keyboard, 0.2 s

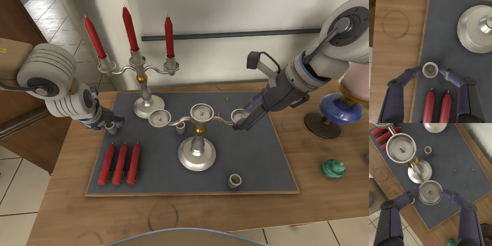R 140 321 254, -31 93 20, 55 1 83, 49, tips 0 -33 146, 0 33 146. L -253 478 335, -8 93 37, 98 0 20, 34, tips 0 25 146, 0 -25 147. Base. Head -1 54. Camera 529, 0 81 59, 100 0 0

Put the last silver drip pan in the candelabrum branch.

R> z4 thumb 0 -6 0 index 0 7 0 L> x8 thumb 0 -3 0 index 0 3 0
